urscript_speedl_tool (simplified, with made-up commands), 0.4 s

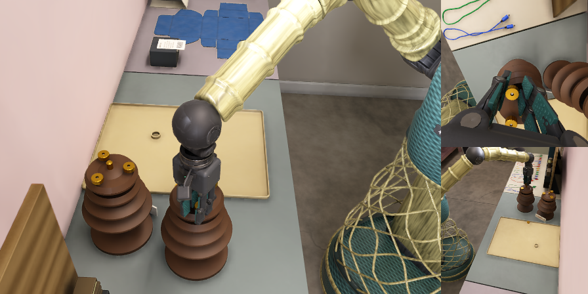R -19 701 550, 0 100 -1, -84 1 54, 25. Base. Camera 1765, 3 69 73, 100 -5 0

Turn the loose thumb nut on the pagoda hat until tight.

speedl(in_tool([-0.005, 0.017, -0.002, 0.00, 0.01, 1.24]), a=5)
rq_move(215)
set_base([0.000, 0.000, 0.000])
